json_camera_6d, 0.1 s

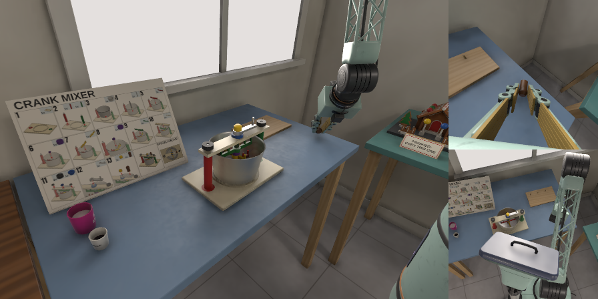R 403 -92 1043, 4 34 94, 99 8 -8, 25. Base. Camera 488, 3 -86 -51
{"arm": {"position": [0.403, -0.092, 1.043], "rotation": [0.102, -0.936, 0.338, 0.994, 0.081, -0.076], "gripper": 0.025}, "base": [0.000, 0.000, 0.000]}

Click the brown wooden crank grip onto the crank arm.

{"arm": {"position": [0.399, -0.126, 1.019], "rotation": [0.117, -0.920, 0.373, 0.992, 0.089, -0.091], "gripper": 0.016}, "base": [0.000, 0.000, 0.000]}
